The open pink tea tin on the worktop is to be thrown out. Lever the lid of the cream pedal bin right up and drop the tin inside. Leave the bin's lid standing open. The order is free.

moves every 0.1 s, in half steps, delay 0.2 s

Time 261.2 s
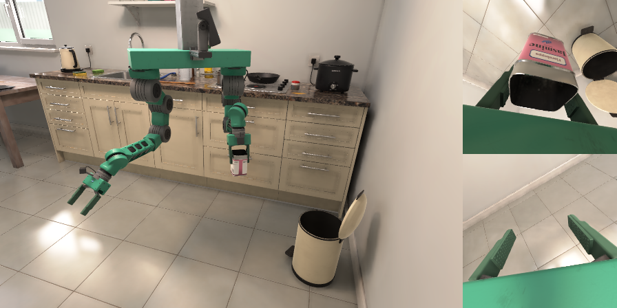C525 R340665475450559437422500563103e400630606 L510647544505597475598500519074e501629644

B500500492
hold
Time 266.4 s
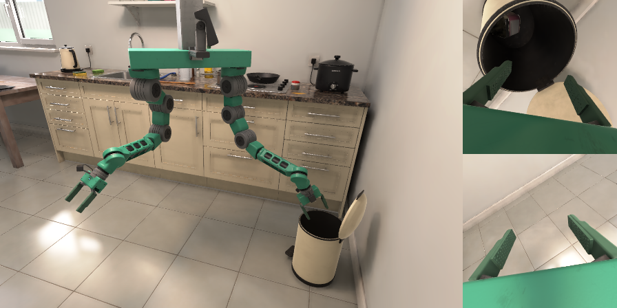C525 R337665478448559439424500565103e399630607 L618712543550586491586453522104e520638612

L448404541
L437414547
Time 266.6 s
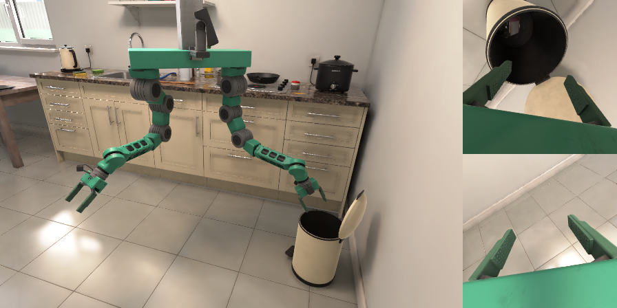C525 R337665478448559439424500565103e399630607 L615702545550586491586453522104e515639616

L433424552
L429434552
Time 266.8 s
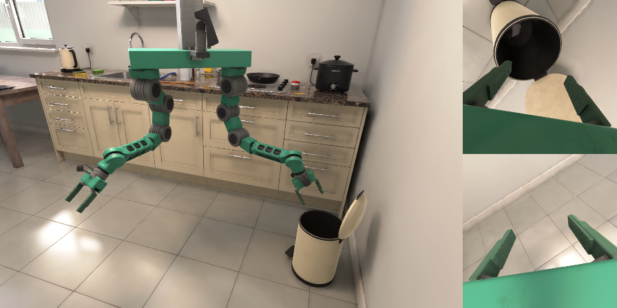C525 R337665478448559439424500565103e399630607 L609693550550586491586453522104e509639621

L433442552
Re500502500 L444456543e455482546
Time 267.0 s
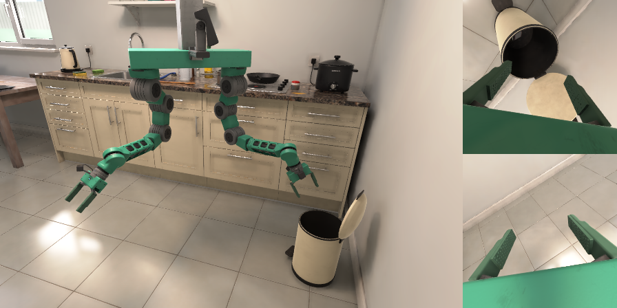C525 R337665478448559439424500565103e399630607 L602686555550586491586453522104e503638627

L460468531
L479484515
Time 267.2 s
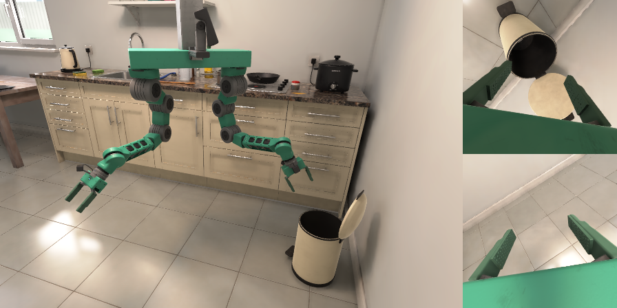C525 R337666479448559439424500565103e399630607 L596682560550586491586453522104e499637632

hold
L500498500
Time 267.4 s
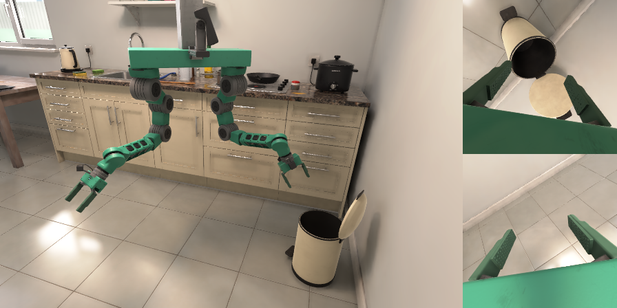C525 R337666479448559439424500565103e399630607 L593680562549586491586453522104e496635634

hold
hold
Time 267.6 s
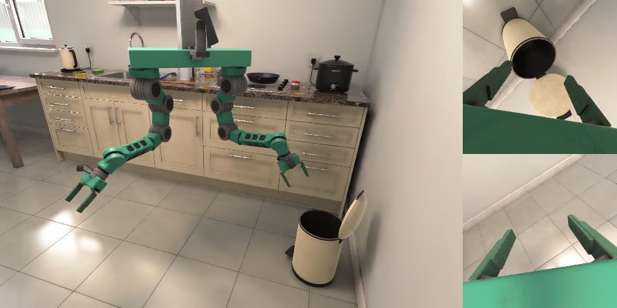C525 R337666478448559439424500565103e399630607 L593680562549586491586453522104e496636634

hold
hold
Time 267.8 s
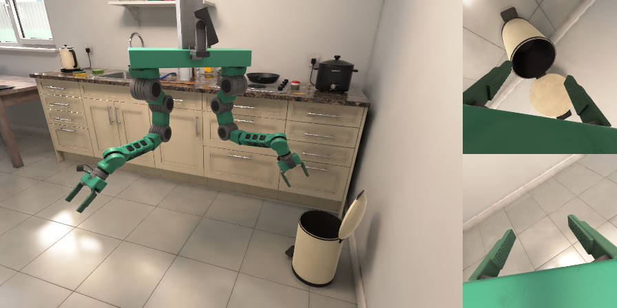C525 R337665478448559439424500565103e399630607 L593679562549586491586453522104e496635634

hold
hold
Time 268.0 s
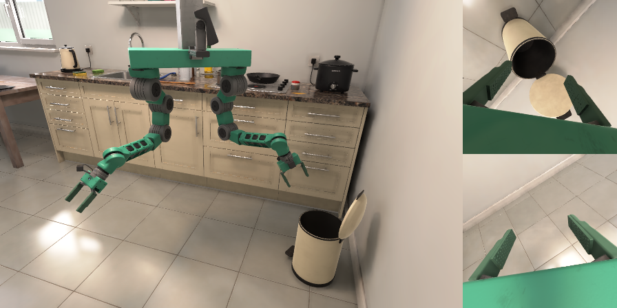C525 R337665479448559439424500565103e399630607 L593680562549587491586453522104e496636634

hold
hold
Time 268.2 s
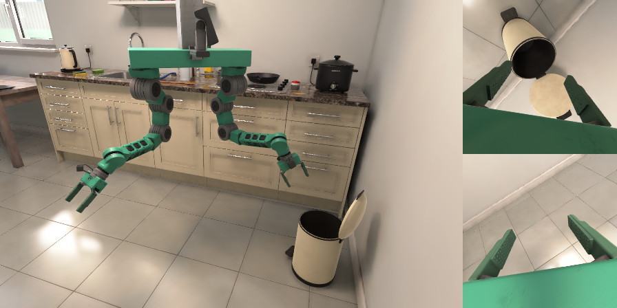C525 R337665478448559439424500565103e399630607 L593680562549587491586453522104e496636634

hold
hold
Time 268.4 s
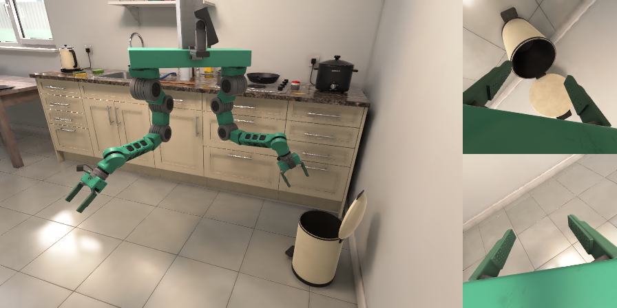C525 R337665478448559439424500565103e399630607 L593680562549587491586453522104e496636634

done
